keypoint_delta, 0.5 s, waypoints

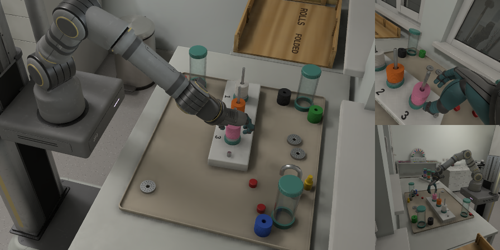R 124 858 861, 4 93 38, 99 0 -11, 47, tips 13 9 105, 20 69 105, 5 69 105. Base. Camera 969, 0 70 71, 100 0 0

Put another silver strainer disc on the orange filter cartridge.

R499495493494500501503500500t500495501i498506501m500490494 B500500500
